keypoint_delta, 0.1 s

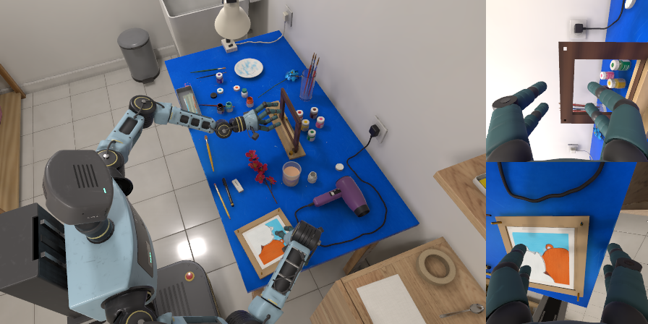R 115 1123 398, -10 98 19, 45 21 -87, 112, tips 19 -66 131, 19 66 131, -19 67 131, -19 -66 131. L 86 992 893, 96 0 29, 0 100 0, 58, tips 19 37 131, 19 -37 131, -19 -37 131, -19 37 131. Base. Camera 1185, -4 83 56, 100 5 0

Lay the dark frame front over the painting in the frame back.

R500500500t500500500i500500500m500500500r500500500 L524500505t500500500i500500500m500500500r500501500 B500500500
